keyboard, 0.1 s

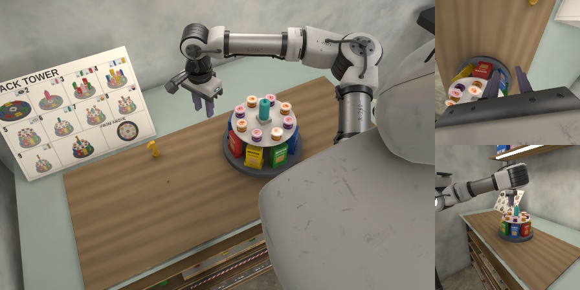R -76 684 671, 0 100 0, -76 0 65, 34. Base. Camera 862, -4 78 62, 100 6 0

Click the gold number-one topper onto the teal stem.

> a21 f10 s4 e3
